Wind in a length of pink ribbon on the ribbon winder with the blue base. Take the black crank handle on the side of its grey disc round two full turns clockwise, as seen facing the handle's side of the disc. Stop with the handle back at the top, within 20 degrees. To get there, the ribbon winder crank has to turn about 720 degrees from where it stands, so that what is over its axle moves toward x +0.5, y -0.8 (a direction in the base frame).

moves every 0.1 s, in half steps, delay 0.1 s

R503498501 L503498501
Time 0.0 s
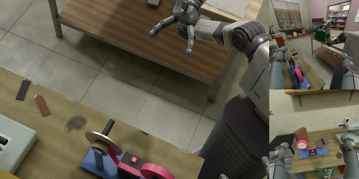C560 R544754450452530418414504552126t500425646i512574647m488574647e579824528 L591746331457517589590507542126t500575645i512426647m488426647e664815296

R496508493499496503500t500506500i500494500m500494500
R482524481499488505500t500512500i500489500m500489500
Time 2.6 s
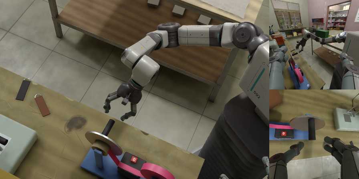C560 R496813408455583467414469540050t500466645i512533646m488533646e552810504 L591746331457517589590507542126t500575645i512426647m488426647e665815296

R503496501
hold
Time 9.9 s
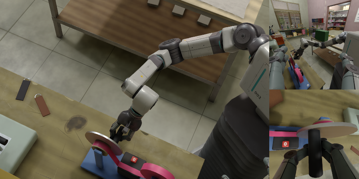C560 R493833392455583467414469540000t500500642i512503645m488503645e554821491 L591746331457516589590507542126t500575645i512426647m488426647e664814296

R439494531
R466498522
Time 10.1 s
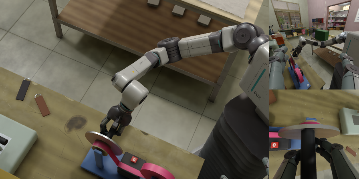C560 R486832395455583467414469540000t500500642i512503645m488503645e554820491 L591746331457517589590507542126t500575645i512426647m488426647e664815296

R485496514
hold
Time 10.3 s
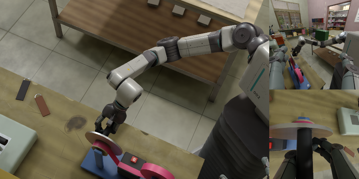C560 R482832396455583467414469540000t500501642i512503645m488503645e554819492 L590746331457517589590507542126t500575645i512426647m488426647e664814296

Rt500516491i500487493m500487493
Rt500510495i500492496m500492496
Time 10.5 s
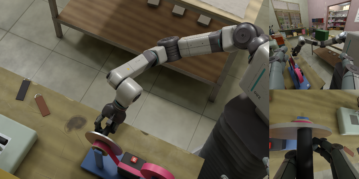C560 R482832396454583467414469540000t500501642i512503645m488503645e554819492 L591746331457517589590507542126t500575645i512426647m488426647e665815296

R500498512t500504497i500497498m500497498
R508498521t500482504i500517503m500517503
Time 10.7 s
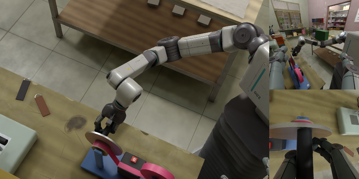C560 R482832397454583467414469540000t500501642i512504645m488504645e554819492 L591746331457517589590507542126t500575645i512426647m488426647e664815296

R519498537t500456505i500540503m500536504
R533494553t500450504i500546502m500540503
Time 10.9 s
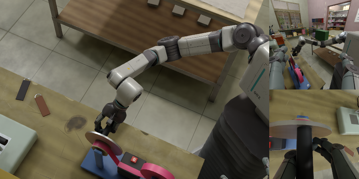C560 R483833398454583467414468541000t500499642i512506646m488506645e554819493 L591746331457517589590507542126t500575645i512426647m488426647e664815296

R540486565i500535499
R541474571t500480498m500521498e521492564
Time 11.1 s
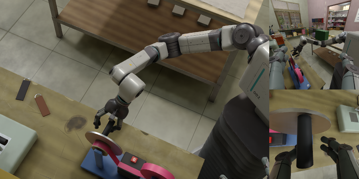C560 R487832405454582467414469540060t500460647i512540649m488536649e557819503 L590746331457517589590507542126t500575645i512426647m488426647e664815296

R538462573t500492498e520486562 L503498501
R536450569m500507498e515478558
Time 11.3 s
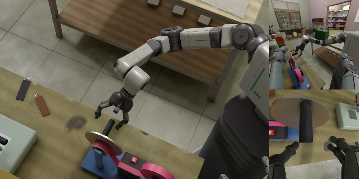C560 R491829412454582466414469540081t500450646i512550647m488546648e559817510 L591746331457517589590507542126t500575645i512426647m488426647e665815296

R529446557
R521448544t500501500m500500499
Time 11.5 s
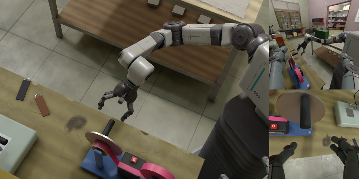C560 R494824419454582466414469540086t500448645i512551647m488551647e561815516 L591746331457517589590507542126t500575645i512426647m488426647e664815296

R513462527
hold
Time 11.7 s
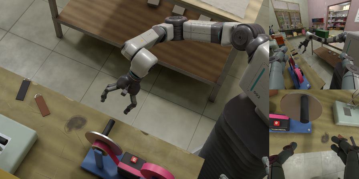C560 R496819423454582466414469540085t500448645i512551647m488551647e561812518 L591746331457517589590507542126t500575645i512426647m488426647e664815296

R504494502
hold
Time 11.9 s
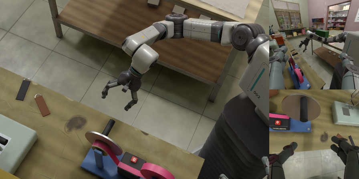C560 R496818424455583467414469540085t500449645i512551647m488550647e561812519 L590746331457517589590507542126t500575645i512426647m488426647e664815296

hold
hold
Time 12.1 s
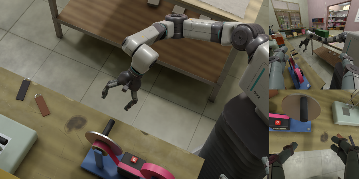C560 R496818424455583467414469540084t500449645i512551647m488550647e561812519 L590746331457517589590507542126t500575645i512426647m488426647e664815296

hold
hold
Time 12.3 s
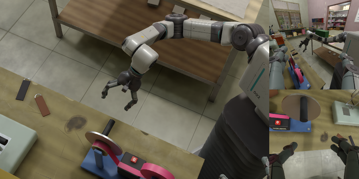C560 R496818424455583467414469540084t500449645i512551647m488550647e561812518 L590746331457517589590507542126t500575645i512426647m488426647e664815296

hold
hold
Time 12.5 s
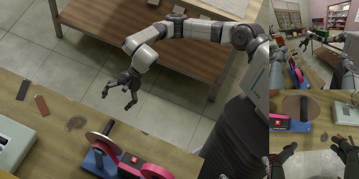C560 R496818424455583467414469540084t500449645i512551647m488550647e561812518 L590746331457517589590507542126t500575645i512426647m488426647e664815296

hold
hold
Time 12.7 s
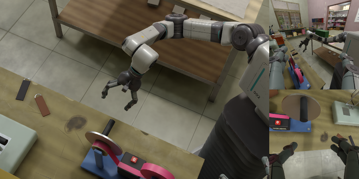C560 R496818424455583467414469540084t500449645i512551647m488550647e561812518 L590746331457517589590507542126t500575645i512426647m488426647e664815296

done
